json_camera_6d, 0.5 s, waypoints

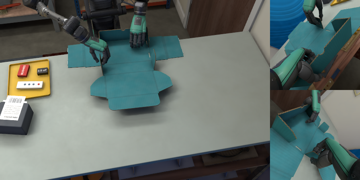R -160 -141 1345, 2 76 65, 99 -10 9, 10, tips 15 32 124, 21 57 126, 4 58 125, -12 57 122, -28 58 110. L -1 -253 1474, -1 56 83, 17 -81 56, 59, tips 15 -10 124, 22 -87 125, 4 -81 125, -12 -80 122, -28 -81 109. Base. Camera 1885, 1 -57 -82
{"right": {"position": [-0.160, -0.141, 1.345], "rotation": [-0.130, -0.645, 0.753, 0.991, -0.100, 0.086], "gripper": 0.010, "thumb": [0.015, 0.032, 0.124], "index": [0.021, 0.057, 0.126], "middle": [0.004, 0.058, 0.125], "ring": [-0.012, 0.057, 0.122], "little": [-0.028, 0.058, 0.110]}, "left": {"position": [-0.001, -0.253, 1.474], "rotation": [-0.986, -0.143, 0.091, 0.169, -0.813, 0.557], "gripper": 0.059, "thumb": [0.015, -0.010, 0.124], "index": [0.022, -0.087, 0.125], "middle": [0.004, -0.081, 0.125], "ring": [-0.012, -0.080, 0.122], "little": [-0.028, -0.081, 0.109]}, "base": [0.000, 0.000, 0.000]}

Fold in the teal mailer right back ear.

{"right": {"position": [-0.160, -0.153, 1.354], "rotation": [-0.178, -0.592, 0.786, 0.983, -0.143, 0.115], "gripper": 0.000, "thumb": [0.015, 0.036, 0.124], "index": [0.021, 0.051, 0.126], "middle": [0.004, 0.052, 0.126], "ring": [-0.012, 0.050, 0.122], "little": [-0.028, 0.052, 0.110]}, "left": {"position": [0.000, -0.250, 1.481], "rotation": [-0.986, -0.142, 0.089, 0.167, -0.829, 0.534], "gripper": 0.057, "thumb": [0.015, -0.013, 0.124], "index": [0.021, -0.086, 0.125], "middle": [0.004, -0.082, 0.125], "ring": [-0.013, -0.080, 0.122], "little": [-0.028, -0.081, 0.109]}, "base": [-0.001, 0.000, 0.000]}
